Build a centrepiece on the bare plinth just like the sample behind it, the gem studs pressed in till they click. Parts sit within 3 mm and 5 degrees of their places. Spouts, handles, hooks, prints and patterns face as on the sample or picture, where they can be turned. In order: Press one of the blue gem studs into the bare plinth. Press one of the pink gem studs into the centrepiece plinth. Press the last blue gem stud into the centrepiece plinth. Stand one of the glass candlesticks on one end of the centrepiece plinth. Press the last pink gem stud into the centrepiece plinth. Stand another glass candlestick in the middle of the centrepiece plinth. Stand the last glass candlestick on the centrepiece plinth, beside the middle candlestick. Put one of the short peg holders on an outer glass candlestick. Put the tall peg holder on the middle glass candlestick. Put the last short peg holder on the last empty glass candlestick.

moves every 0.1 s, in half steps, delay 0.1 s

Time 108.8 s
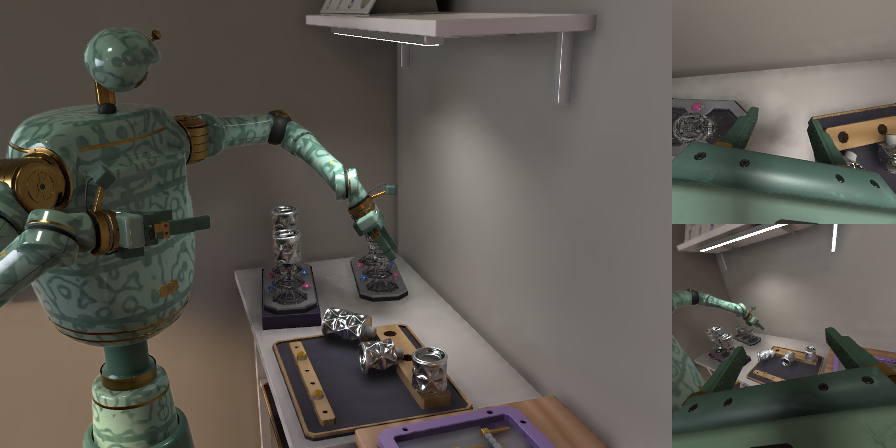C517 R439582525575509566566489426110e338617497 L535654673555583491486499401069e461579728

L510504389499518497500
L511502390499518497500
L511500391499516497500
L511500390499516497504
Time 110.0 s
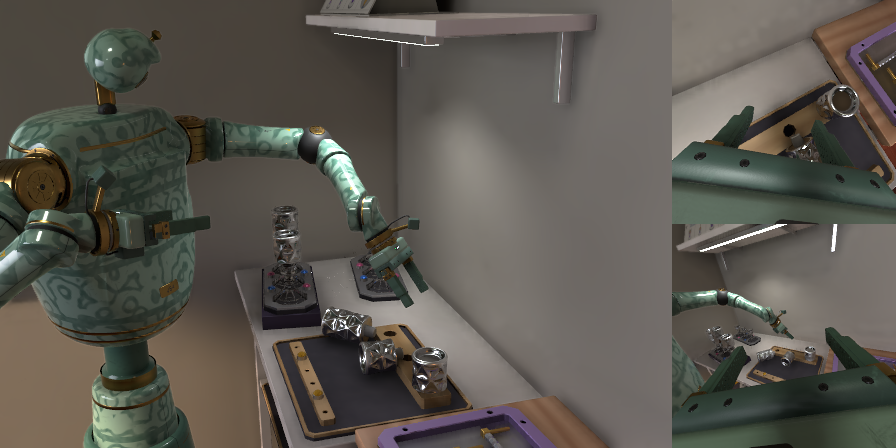C517 R439582525575509566566489426110e338617497 L542655604552580471451500413081e485584681

L509502391499516497500
L511502390499516497500
L511504391499518497500
L510510400499516497500
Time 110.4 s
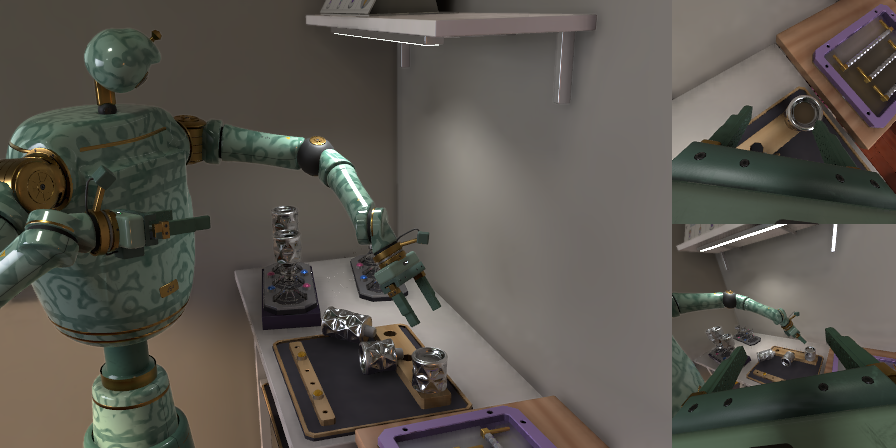C517 R439582525575509566566489426110e338617497 L544656581549580464441500419085e485588661

L506528428499512497500
L504544459499506497503
L501544485
L501534498
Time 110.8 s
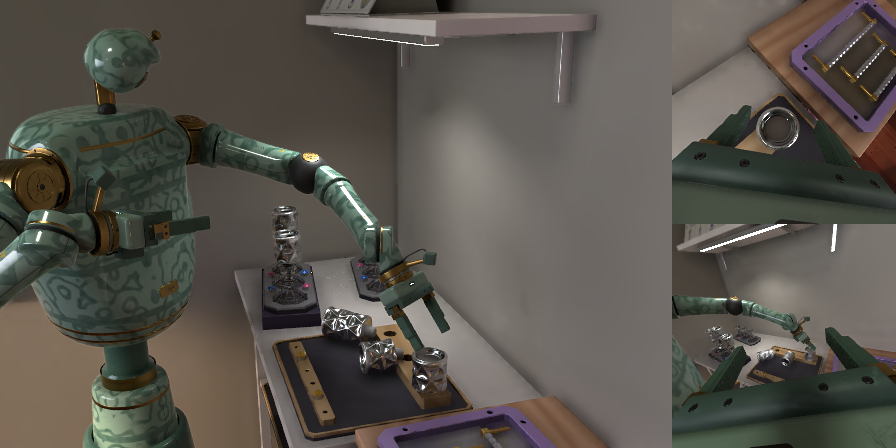C517 R439582525575509566566489426110e338617497 L545663570547579461436500423088e481595648

L501518503
hold
hold
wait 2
L499500502
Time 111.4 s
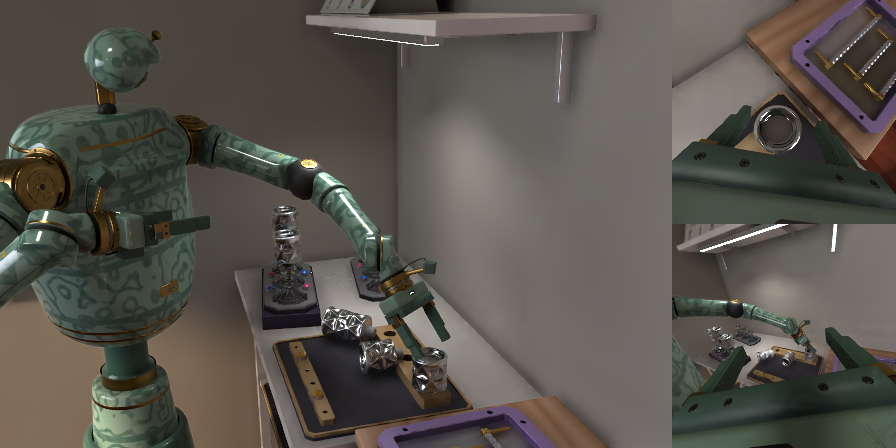C517 R439582525575509566566489426110e338617497 L545666570548579461437500423088e480596647

hold
L499500502
L501500503
hold
L499500502
hold
L499502502
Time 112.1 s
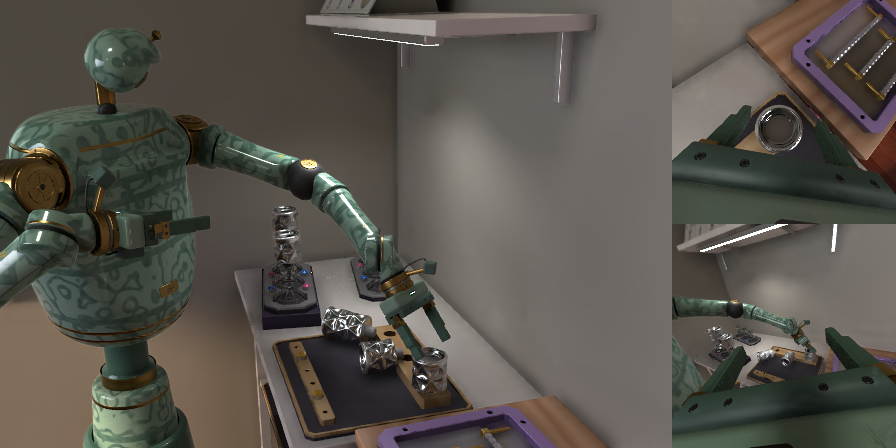C517 R439582525575509566566489426110e338617497 L545666570547579461437500423088e480596647

L499516504
L500530506
L498538506
L499532502
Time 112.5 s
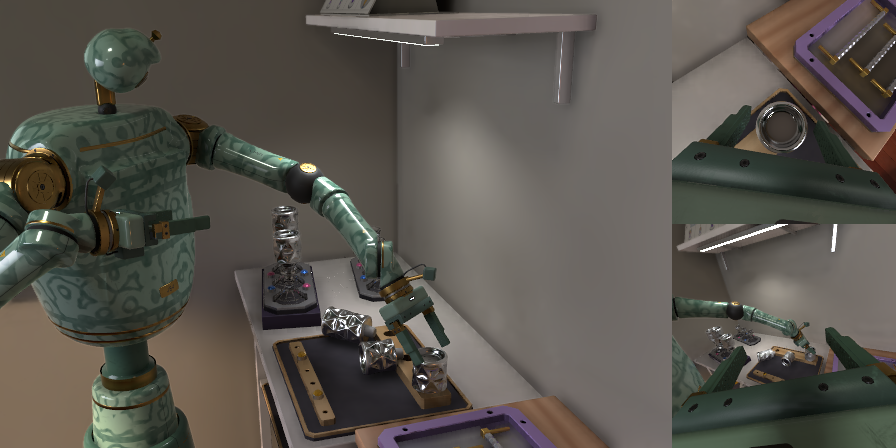C517 R439582525575509566566489426110e338617497 L545671571547579461437500423088e479599646

L500520500
hold
hold
L497500501498500499460
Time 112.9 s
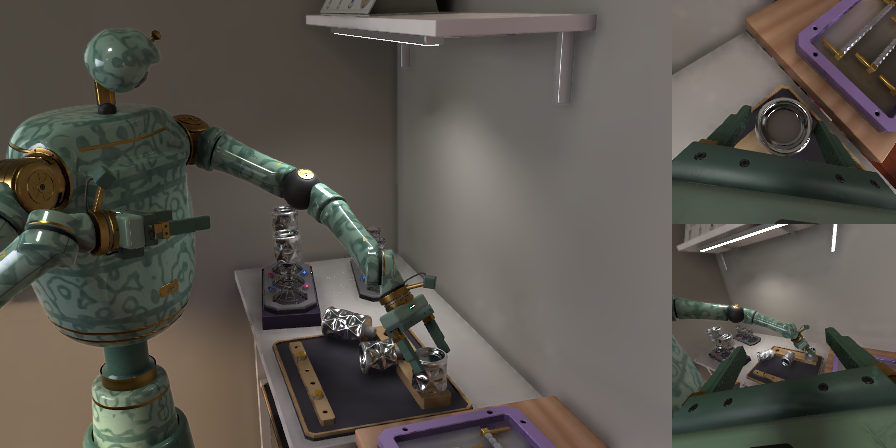C517 R439582525575509566566489426110e338617497 L545674571547579461437500423088e478601645

L497500501498500499460
L499500502500500500460
L500500500500500500490
L500500500500500500490
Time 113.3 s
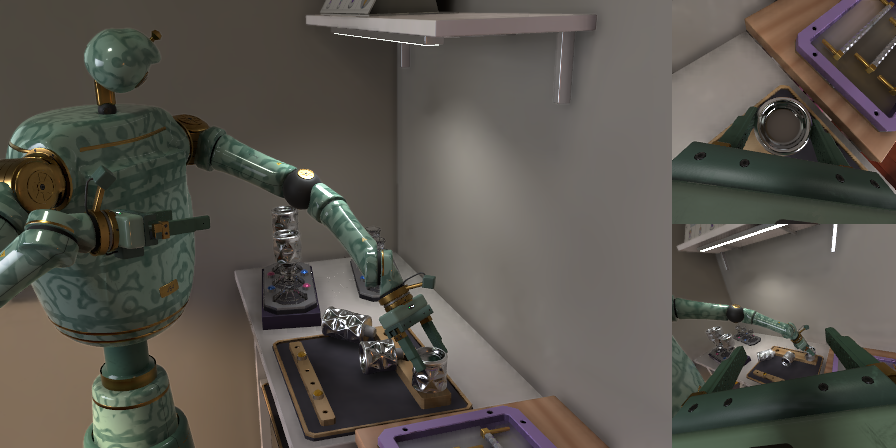C517 R439582525575509566566489426110e338617497 L545674571548579461436500423072e478601645

L499498502500500500490
hold
hold
hold
hold
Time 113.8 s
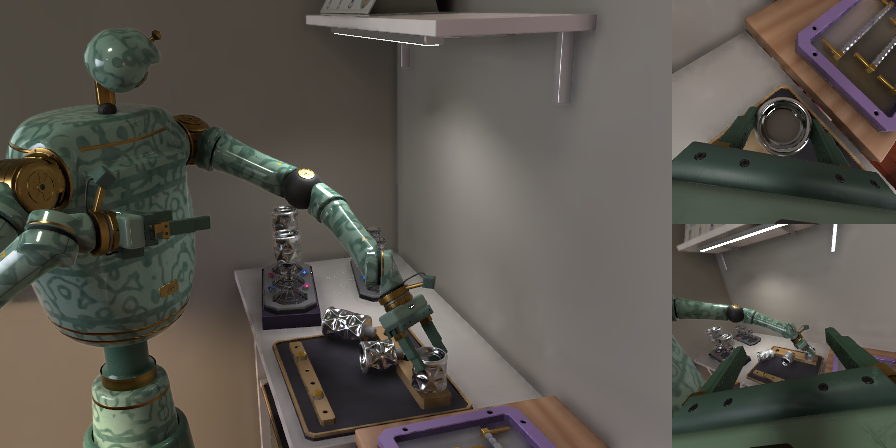C517 R439582525575509566566489426110e338617497 L545674571548579461437500423072e478601646

L500500500
L500496500
L500482500
L500462500
L501446504e520460522
L498436512500498500500
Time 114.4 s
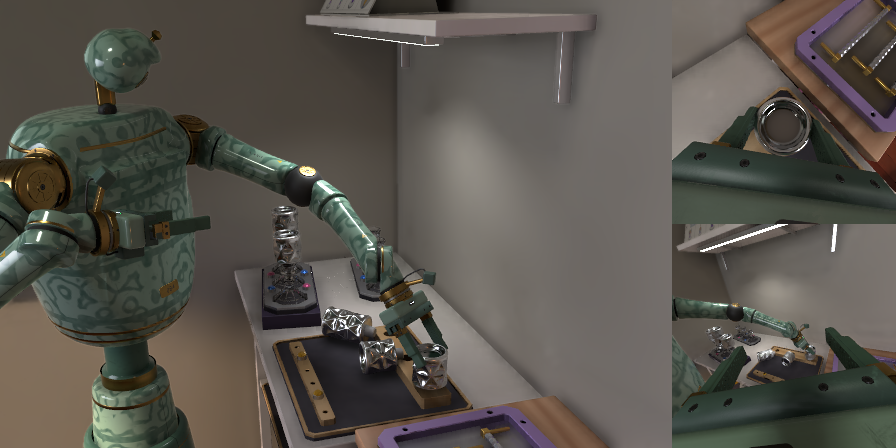C517 R439582525575509566566489426110e338617497 L545670571548579461437500423072e479599647

L496436541500490500500
L494444572500480500500
L493460597499474502500
L491474609499470502500
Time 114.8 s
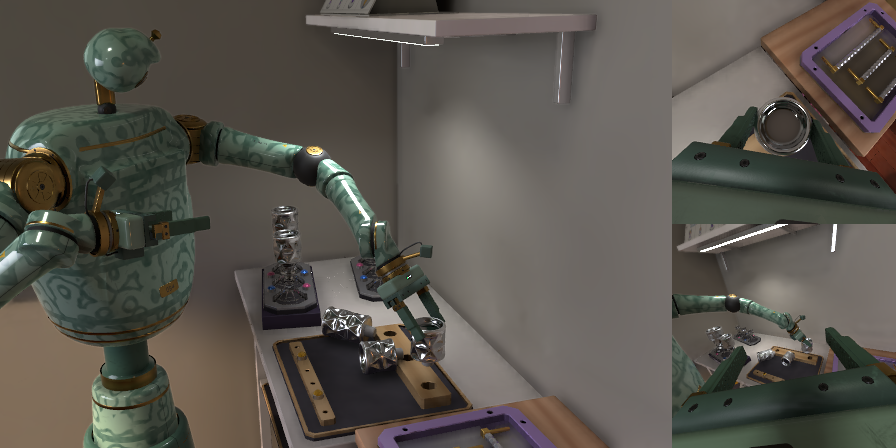C517 R439582525575509566566489426110e338617497 L544657581552578465444500417072e485588663

L491482616502470501500
L489482615502470501500
L489482615502468501500
L491482616500468500500
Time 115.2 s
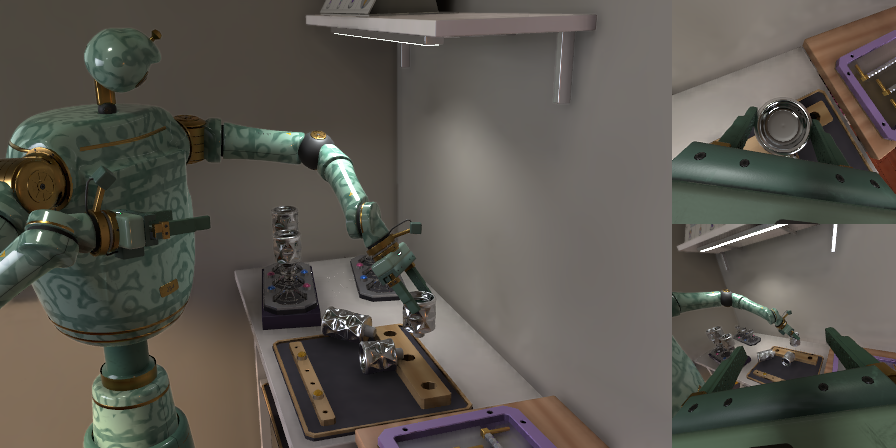C517 R439582525575509566566489426110e338617497 L542653605557579477463500407072e485584682

L490484617500468500500
L488484617500468500500e480482576
L489484615502468501500
L489482615502468501500
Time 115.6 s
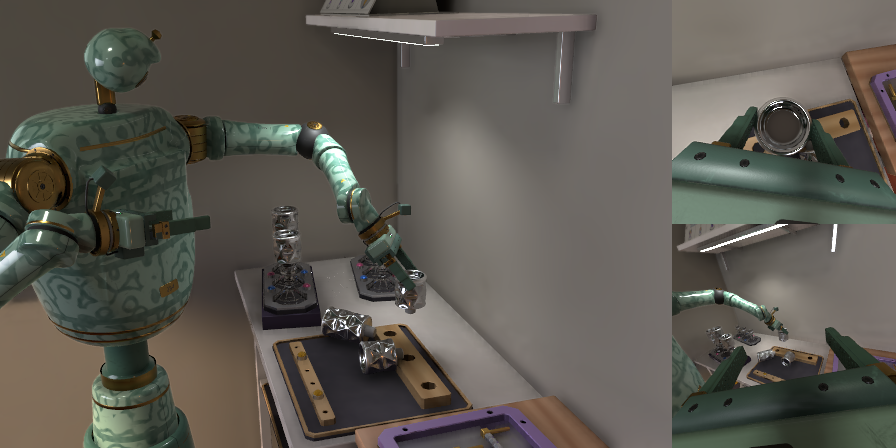C517 R439582525575509566566489426110e338617497 L540650628561578490485499401072e481580699

L488484617502468501500
L488482617500468500500
L489482615500468500500
L489482615502468501500
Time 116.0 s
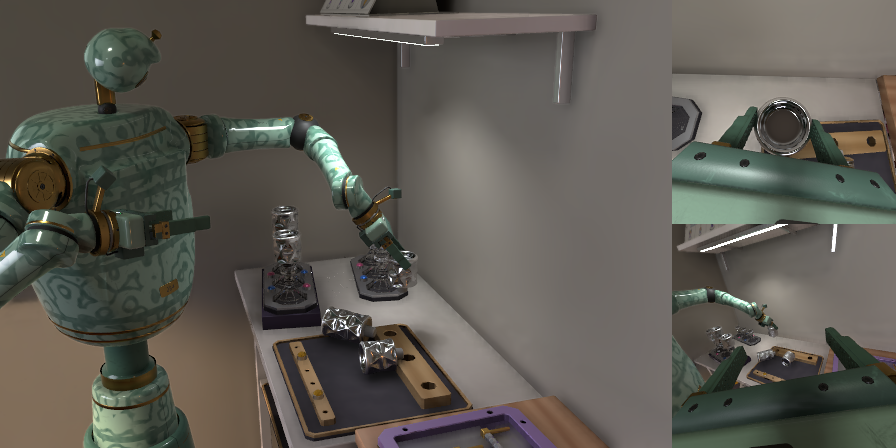C517 R439582525575509566566489426110e338617497 L538646652562579504507499400072e473579713

L488484617502468501500
L487484616502468501500
L487482616500468500500
L487482614500470500500
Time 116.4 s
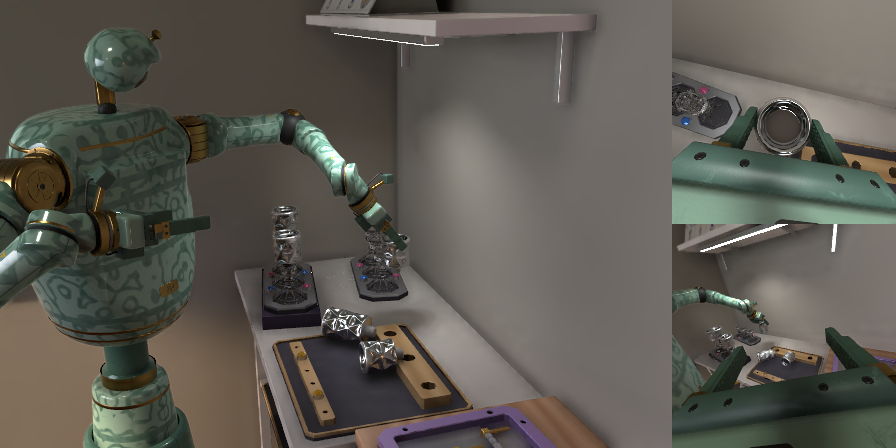C517 R439582525575509566566489426110e338617497 L535643676559579518529500404072e464578725

L487482614500470500500
L487482614502468501500
L485482614502468501500
L486482612502468501500
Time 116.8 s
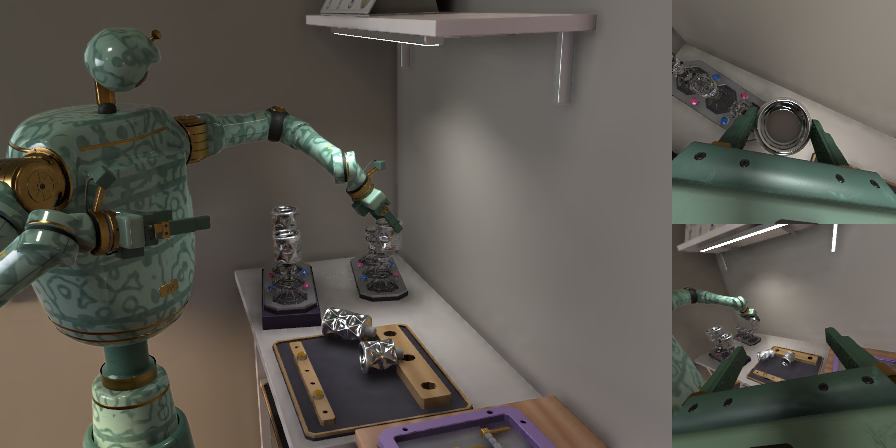C517 R439582525575509566566489426110e338617497 L533639699553579530549500413072e453577734

L485482614500468500500
L485482614500470500500
L485482614501470498500
L484484611503468499500
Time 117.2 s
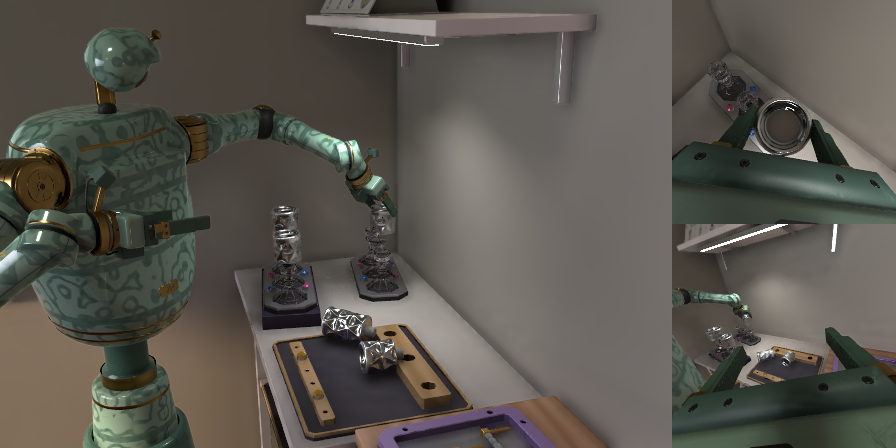C517 R439582525575509566566489426110e338617497 L530636723545579541567500426072e444576739

L484484611502468501500e473504512
L484490605500472500500e478506509
L489514579500478500500e489506502
L493534549503486499500
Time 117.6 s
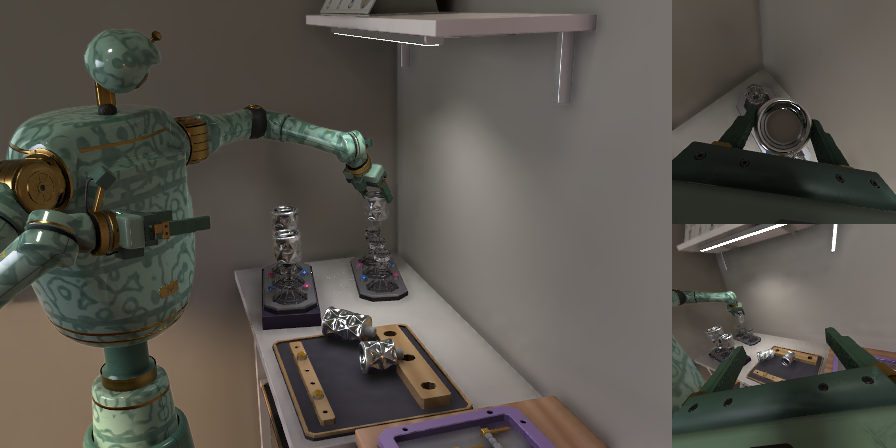C517 R439582525575509566566489426110e338617497 L527634745536579550581500442072e440577741

L497538520
L499530504
L498516499
hold
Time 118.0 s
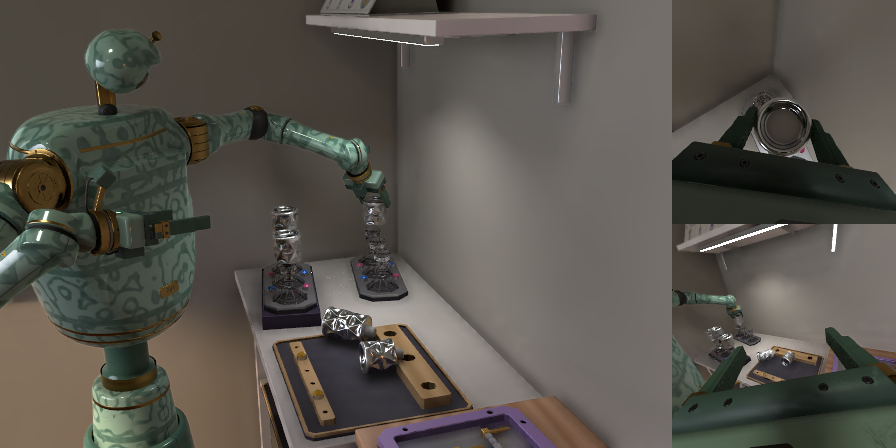C517 R439582525575509566566489426110e338617497 L526641749534578552584500445072e441577741

hold
hold
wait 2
L499498497
hold
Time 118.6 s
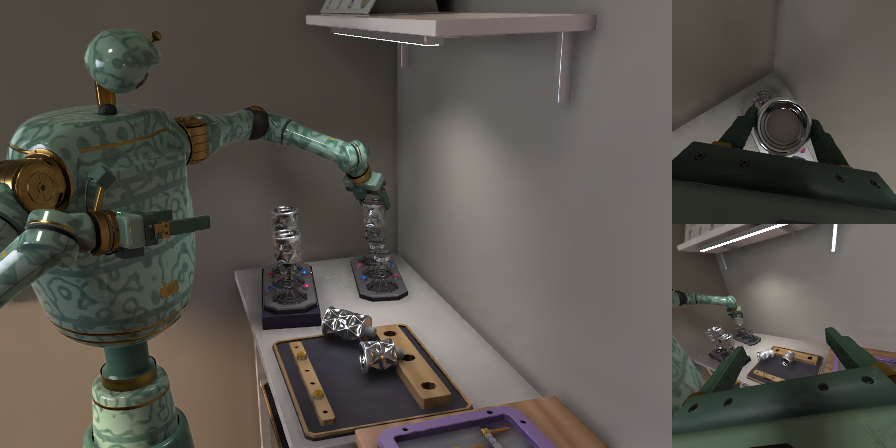C517 R439582525575509566566489426110e338617497 L526642749534578552584500445072e441577741

L501498498
hold
L500498500
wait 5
L498498518
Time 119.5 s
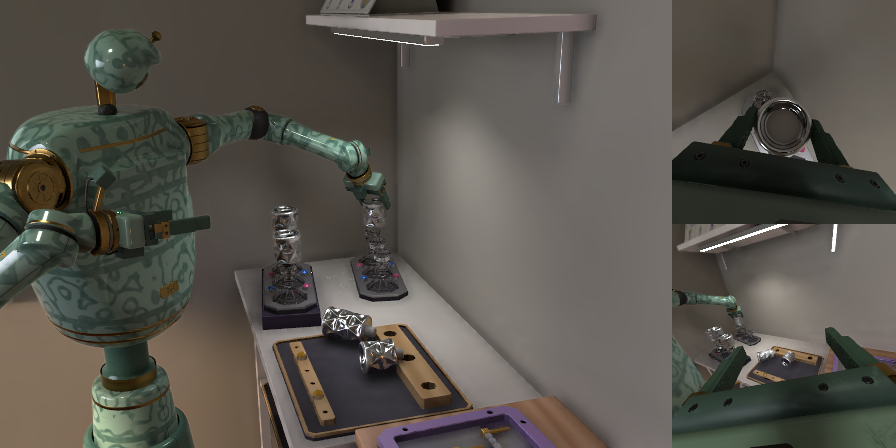C517 R439582525575509566566489426110e338617497 L526641749534578552584500445072e441577741

L497500539
L496500558
L498502567
L499506563
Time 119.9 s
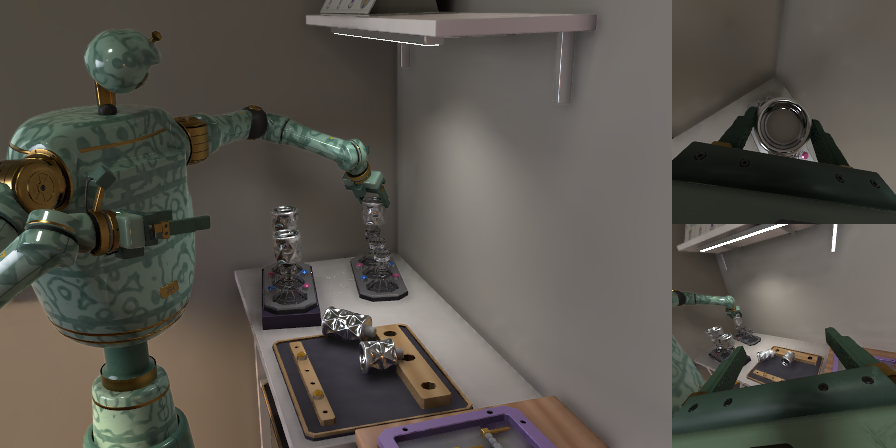C517 R439582525575509566566489426110e338617497 L526642756534579552584500445072e439577741

L498514554500500500500
L498522531
L499528510
L498528499
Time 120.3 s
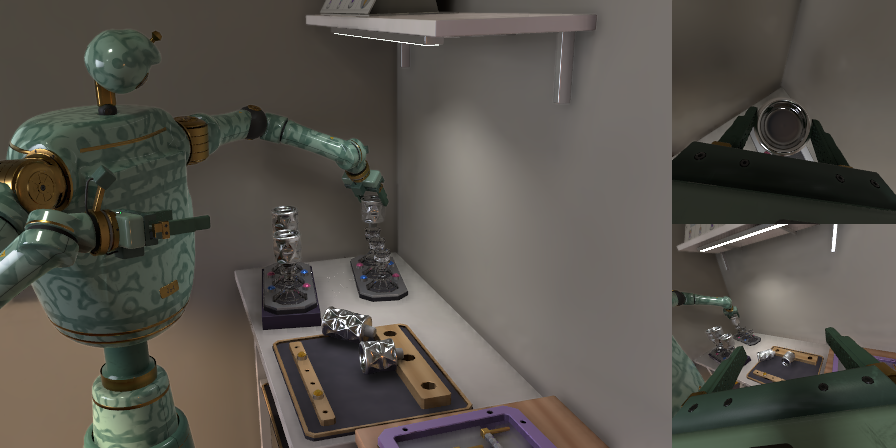C517 R439582525575509566566489426110e338617497 L526645767534579552584500445072e439577741

L498524499
L498520499
L498516499
L500508500
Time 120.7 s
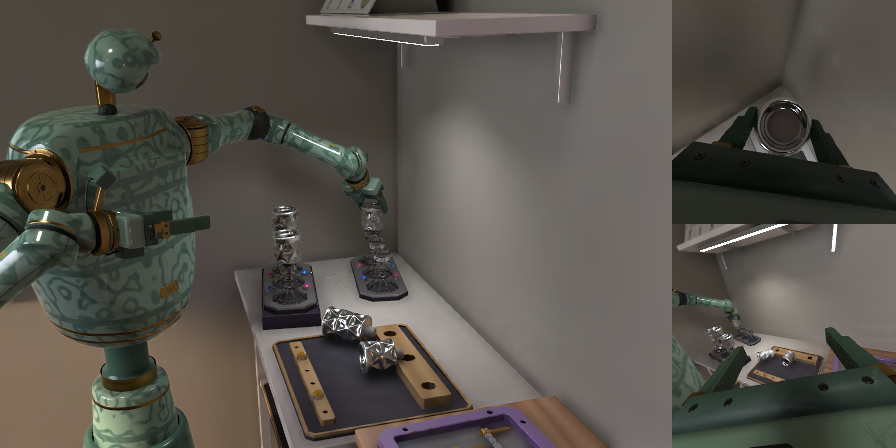C517 R439582525575509566566489426110e338617497 L526651767534579552584500445072e441578741

hold
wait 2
L500504500500500500511
hold
hold
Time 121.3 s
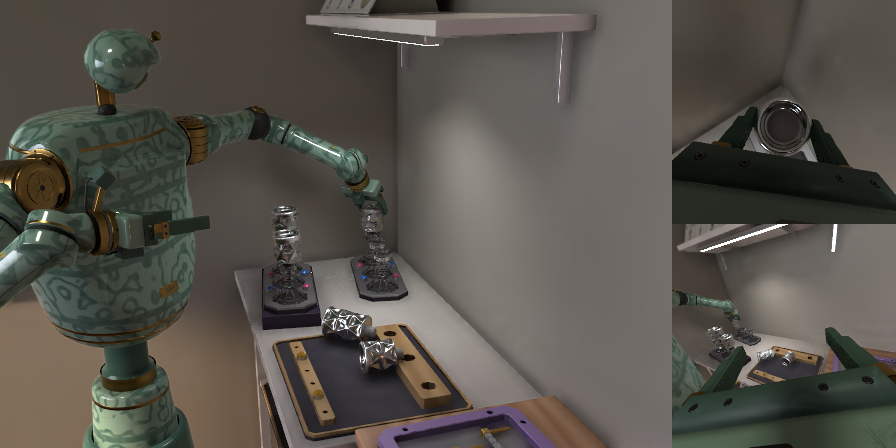C517 R438582525575509566566489426110e338617497 L526651767534578552584500445072e441578741

hold
hold
hold
hold
hold
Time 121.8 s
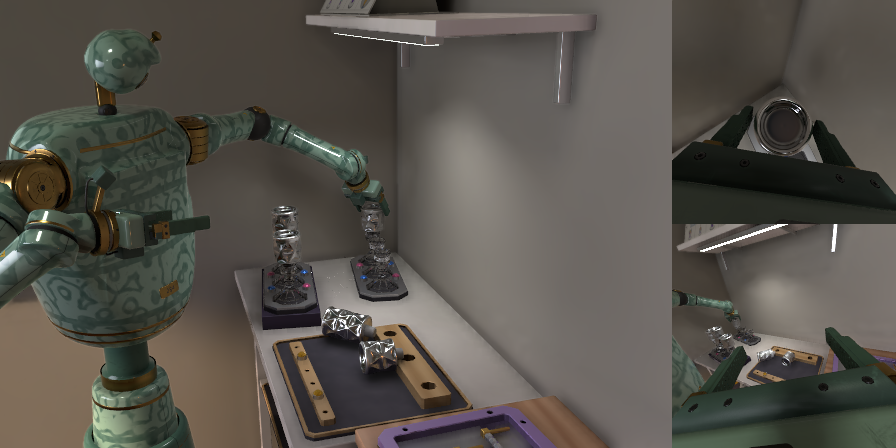C517 R439582525575509566566489426110e338617497 L526652767534579552584500445083e441578741

hold
hold
hold
L500480500
